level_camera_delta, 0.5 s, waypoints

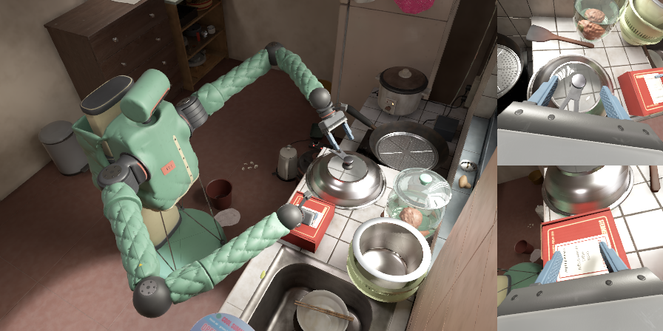R 136 1223 905, 37 71 61, 87 -2 -50, 70. L 316 1119 1180, 45 71 -54, -77 0 -64, 80. Base. Camera 1537, -5 72 69, 100 7 0

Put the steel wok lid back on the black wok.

R462440456500500500500 L517563473500500500500 B500500500
